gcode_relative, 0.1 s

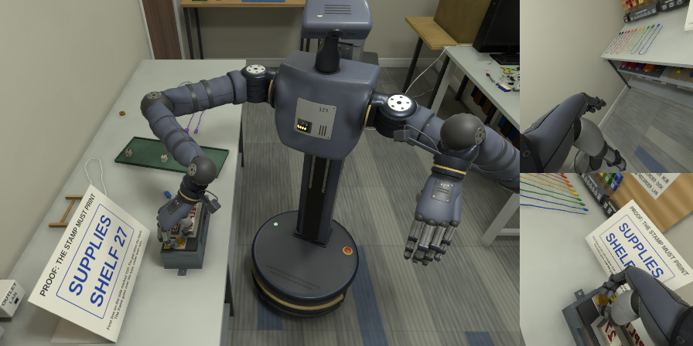R 583 -210 922, -1 2 -100, 83 -56 -1, 14, tips 11 32 124, 23 62 125, 7 62 125, -10 43 56, -22 42 51. L 460 338 1115, 0 0 -100, -100 0 0, 96, tips 15 12 123, 21 -106 124, 4 -106 125, -12 -107 122, -28 -104 102. Base. Camera 998 241 1690, -66 -32 -67, -44 90 0

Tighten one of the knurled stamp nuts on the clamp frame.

T1 G91 G1 X-0.1 Y-0.9 Z1.0 A0.0 B-0.1 C0.2 S0.1
